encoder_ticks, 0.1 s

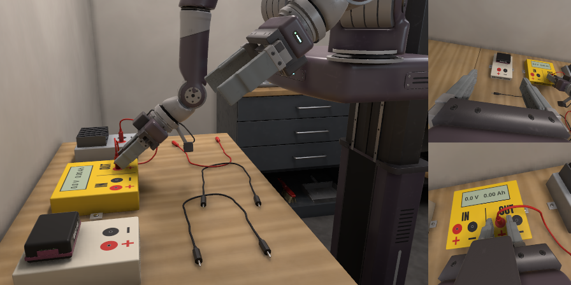R joints -28 42 54 79 31 -44 -5, 510 -38 919, 75 -1 -66, 0 -100 2, 30. L joints 46 -12 46 138 128 48 7, 350 301 1137, 80 -1 -60, -3 -100 -1, 94. Torso joints 843. Base. Camera 467 794 1215, -20 -93 -30, -98 21 0
1727,2527,2657,2949,2404,1547,1995,30,2573,1909,2575,3613,3500,2593,2130,94,843,0,0,2048

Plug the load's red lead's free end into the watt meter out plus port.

1726,2527,2656,2950,2407,1548,1992,31,2573,1910,2576,3612,3501,2594,2130,94,843,0,0,2048
